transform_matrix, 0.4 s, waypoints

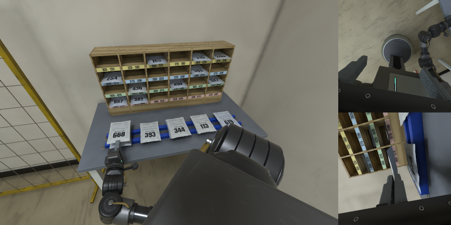R 558 -302 839, 70 -71 0, 0 0 -100, 3. L 300 119 1289, 0 0 -100, 0 -100 0, 110. Base. Head -57 39. Camera 98 -72 1401, 43 -65 -63, -83 -55 0
right matrix: -0.711 -0.001 0.703 0.558 -0.703 0.004 -0.711 -0.302 -0.002 -1.000 -0.003 0.839; gripper: 0.003
left matrix: 1.000 0.001 -0.001 0.300 0.001 -1.000 -0.001 0.119 -0.001 0.001 -1.000 1.289; gripper: 0.110
base: 0.000 0.000 0.000
head: -0.986 0.680

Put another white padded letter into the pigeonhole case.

right matrix: -0.711 -0.008 0.703 0.523 -0.703 0.008 -0.711 -0.358 0.000 -1.000 -0.012 0.888; gripper: 0.000
left matrix: 1.000 0.001 0.000 0.300 0.001 -1.000 -0.002 0.119 0.000 0.002 -1.000 1.289
